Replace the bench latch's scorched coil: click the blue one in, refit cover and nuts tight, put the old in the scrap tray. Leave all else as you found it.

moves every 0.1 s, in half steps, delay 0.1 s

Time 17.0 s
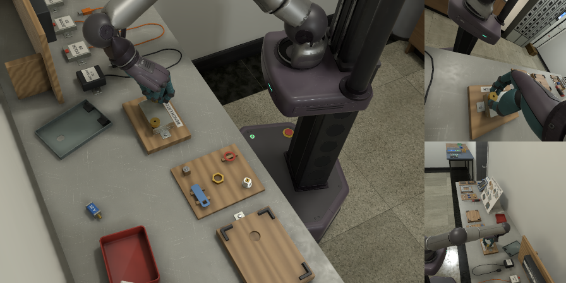C553 R477737462500600499600500497016t515531624i523562625m506562625r489543556l478542551e505665524

R503498503502512501500t500497500i500503500m500503500
R501498503502570501500t500496500i500505500m500505500
R500498504502610501500
R501498503501628498500t500497500r500500501l500500501
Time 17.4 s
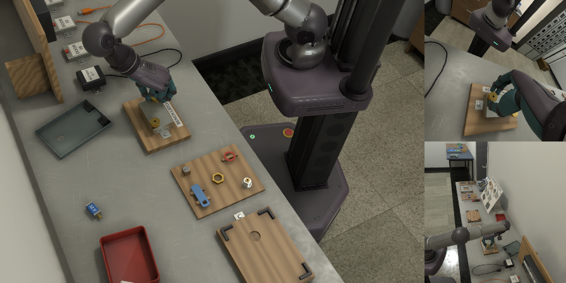C553 R477737461500600500600500503022t516528624i524565625m506565625r489543556l478542551e504665523

R501498503500634500500m500502500r500500503l501498503
R501498503500634500500i500501500r500499504l501497504
R501498503500634500500r500498507l501497504
R501498503498634499500t500499500r500500504l500499504
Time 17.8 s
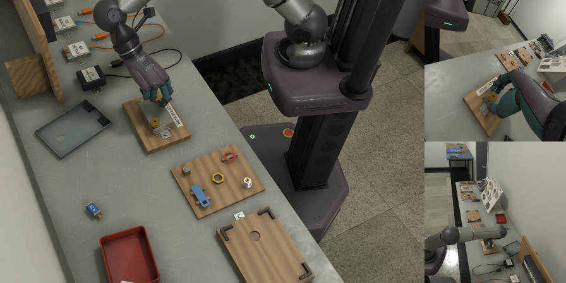C553 R477737461500600500574500433028t515525624i524568625m506569625r490542559l478540554e515656534

R501500503500634500500r500501503l500500503
R503500503500634500500r500500502l500501503
R503502503500634500500r500500502l501500502
R503500503499634502500
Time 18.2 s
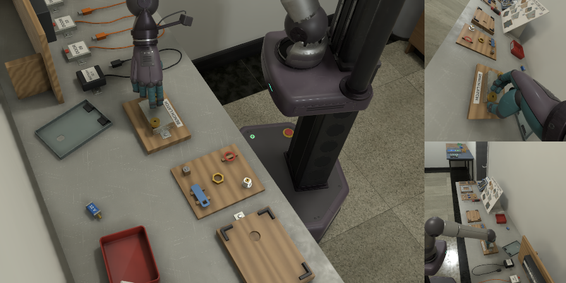C553 R477736461501600501503501400029t515525624i524569625m506569625r490542564l478539558e533642536

R500500504499614502500r500499501
R501498503501590503500
R501498503499570502500r500499501
R502498501501562503500
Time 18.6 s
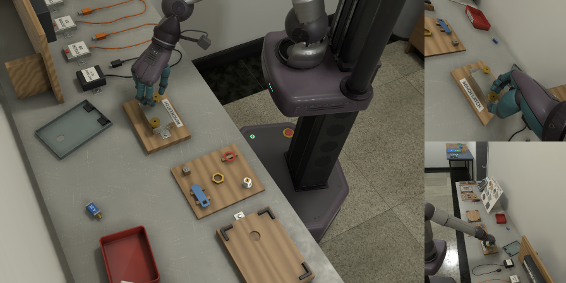C553 R477737462501600500437501422029t515525624i524569625m506569625r490541565l479539559e551632523

R502498501499558502500
R503496499499556502500e537492450
R502496501500554500500
R501496503500552500500
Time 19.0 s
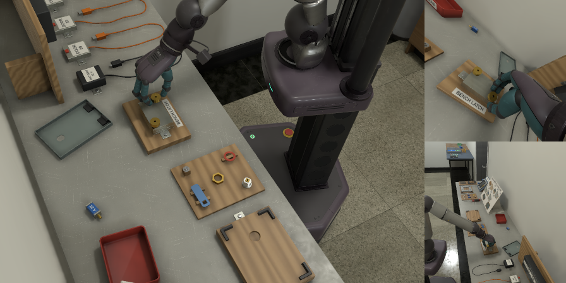C553 R477737462500600500414500449029t515525624i524569625m506569625r490540566l479539559e559629512

R499496502500552500500
R502498501500554500500
R500498500500566500500
R499498502501578503500
